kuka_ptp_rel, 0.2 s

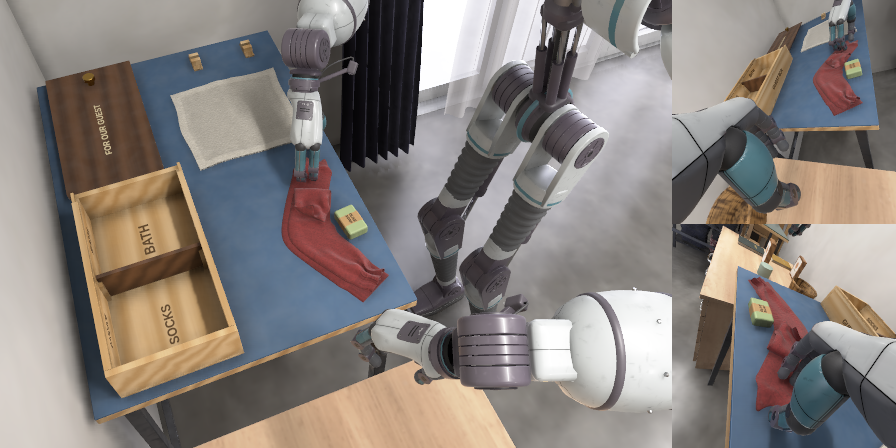R joints -1 50 -20 128 50 -54 -16, 398 -191 21, 2 3 -100, 60 80 4, 42, tips 21 25 153, 30 87 155, 6 87 154. L joints 21 64 -19 112 87 -64 -39, 529 344 149, 0 -1 -100, -46 89 0, 52, tips 21 -22 153, 30 -94 154, 6 -94 154. Torso joints 555. Camera 809 630 1038, -30 -51 -80, -86 50 0

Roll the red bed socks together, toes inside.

R: PTP_REL {A1 0.25, A2 -0.17, A3 -0.10, A4 -0.12, A5 0.09, A6 -0.01, A7 -0.05}
R: GRIP(23.3)
R: SET_index({index_x 0.0, index_y -3.0, index_z 0.0})
R: SET_middle({middle_x 0.0, middle_y -2.9, middle_z 0.0})
L: PTP_REL {A1 0.04, A2 -0.05, A3 -0.01, A4 -0.13, A5 0.06, A6 -0.03, A7 -0.11}
L: GRIP(52.2)
